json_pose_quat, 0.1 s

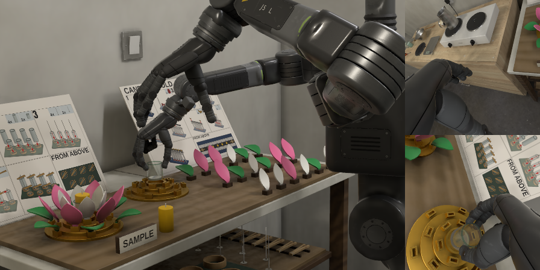R 605 -77 89, -3 2 -100, 79 62 -1, 35, tips 15 20 124, 24 70 125, 6 71 125, -10 43 56, -22 41 51. L 244 425 316, 0 0 -100, -87 -50 0, 96, tips 15 12 123, 21 -106 124, 4 -106 125, -13 -107 122, -28 -104 102. Base. Camera -321 1409 504, 46 -87 -19, -89 -46 -3
{"right": {"position": [0.605, -0.077, 0.089], "rotation": [0.015, -0.438, -0.899, -0.001], "gripper": 0.035, "thumb": [0.015, 0.020, 0.124], "index": [0.024, 0.070, 0.125], "middle": [0.006, 0.071, 0.125], "ring": [-0.010, 0.043, 0.056], "little": [-0.022, 0.041, 0.051]}, "left": {"position": [0.244, 0.425, 0.316], "rotation": [0.000, -0.865, 0.501, 0.000], "gripper": 0.096, "thumb": [0.015, 0.012, 0.123], "index": [0.021, -0.106, 0.124], "middle": [0.004, -0.106, 0.125], "ring": [-0.013, -0.107, 0.122], "little": [-0.028, -0.104, 0.102]}, "base": [0.000, 0.000, 0.000]}

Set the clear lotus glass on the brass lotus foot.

{"right": {"position": [0.603, -0.077, 0.084], "rotation": [0.005, -0.438, -0.899, -0.005], "gripper": 0.020, "thumb": [0.017, 0.034, 0.121], "index": [0.023, 0.062, 0.124], "middle": [0.006, 0.066, 0.123], "ring": [-0.010, 0.042, 0.056], "little": [-0.021, 0.041, 0.052]}, "left": {"rotation": [0.001, -0.865, 0.501, 0.000]}}
